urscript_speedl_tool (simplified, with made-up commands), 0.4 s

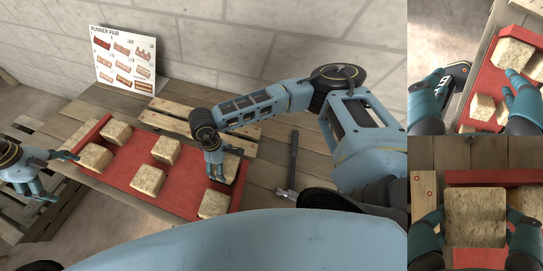R 69 503 196, 32 94 -12, -36 0 -93, 83, tips 19 -50 131, 19 50 131, -19 50 131, -19 -50 131. L -420 426 130, 0 100 0, 4 0 100, 103, tips 19 59 131, 19 -59 131, -19 -59 131, -19 59 131. Base. Head -13 57. Camera 584, 0 84 54, 100 0 0

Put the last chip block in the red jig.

right: speedl(in_tool([-0.001, 0.002, 0.006, 0.00, 0.00, 0.00]), a=5)
right: rq_move(99)
right: set_thumb([0.000, 0.000, 0.000])
right: set_index([0.000, 0.000, 0.000])
right: set_middle([0.000, 0.000, 0.000])
right: set_ring([0.000, 0.000, 0.000])
left: speedl(in_tool([0.000, 0.000, 0.000, 0.00, 0.00, 0.00]), a=5)
left: rq_move(21)
left: set_thumb([0.000, 0.000, 0.000])
left: set_index([0.000, 0.000, 0.000])
left: set_middle([0.000, 0.000, 0.000])
left: set_ring([0.000, 0.000, 0.000])
set_base([0.000, 0.000, 0.000])
set_head([0.00, 0.00])
